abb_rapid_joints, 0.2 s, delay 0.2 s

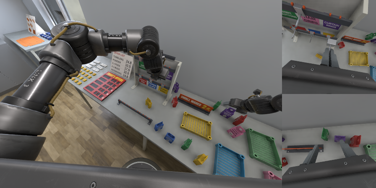R joints 103 79 -124 106 -43 -28 -49, 516 -581 165, 53 -21 -82, -37 -93 0, 69. L joints 103 0 -93 90 -69 -16 -33, 592 -84 316, 48 -29 -83, -52 -85 0, 4. Torso joints 779. Base. Camera 128 5 691, 65 4 -76, 6 -100 0
T_ROB_R: MoveAbsJ [103.5,78.7,-124.3,106.0,-43.1,-27.9,-49.4], vmax, fine, tool0;
T_ROB_R: g_MoveTo 69.2;
T_ROB_L: MoveAbsJ [102.9,0.3,-93.5,89.5,-68.6,-16.1,-32.7], vmax, fine, tool0;
T_ROB_L: g_MoveTo 3.7;
Set_torso [778.5];
Set_base [0.0,0.0,0.0];

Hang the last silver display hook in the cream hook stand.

T_ROB_R: MoveAbsJ [97.5,74.2,-124.5,97.6,-43.7,-31.8,-34.6], vmax, fine, tool0;
T_ROB_L: MoveAbsJ [105.0,-4.8,-93.6,72.8,-66.3,-9.7,-42.9], vmax, fine, tool0;
T_ROB_L: g_MoveTo 0.0;
